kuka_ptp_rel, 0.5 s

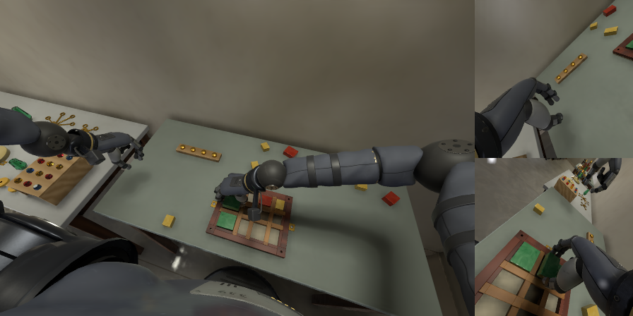R joints 82 12 -115 105 -115 31 -166, 361 110 54, 0 0 -100, 1 100 0, 50, tips 15 14 124, 24 79 125, 6 79 125, -10 42 56, -22 42 51. L joints -7 130 -45 128 117 10 -9, 358 437 164, 0 0 -100, -99 17 0, 25, tips 15 -27 125, 24 -67 125, 6 -67 125, -10 -40 66, -21 -39 60. Torso joints 781. Base. Camera 122 21 634, 58 17 -80, 28 -96 0

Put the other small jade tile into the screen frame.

R: PTP_REL {A1 -2.10, A2 -1.11, A3 0.52, A4 2.29, A5 -13.18, A6 6.36, A7 7.84}
R: GRIP(35.3)
L: PTP_REL {A1 -0.22, A2 0.10, A3 0.18, A4 0.01, A5 0.15, A6 0.08, A7 -0.02}
